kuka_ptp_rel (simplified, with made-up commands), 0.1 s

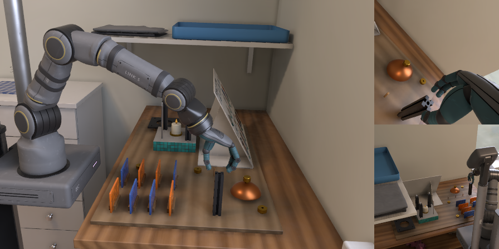R joints 29 26 15 89 10 31 -26, 584 -117 952, 0 0 -100, 100 3 0, 37, tips 12 14 104, 21 64 105, 5 64 105. Torso joints 495. Base. Camera 544 -898 1344, -5 94 -34, 100 7 3

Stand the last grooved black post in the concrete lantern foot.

PTP_REL {A1 0.15, A2 0.98, A3 0.14, A4 0.53, A5 0.13, A6 -1.44, A7 -0.51}
GRIP(34.2)
SET_thumb({thumb_x 0.1, thumb_y 2.9, thumb_z -0.5})
SET_index({index_x -1.0, index_y -2.7, index_z 0.0})
SET_middle({middle_x 0.0, middle_y -2.1, middle_z 0.0})
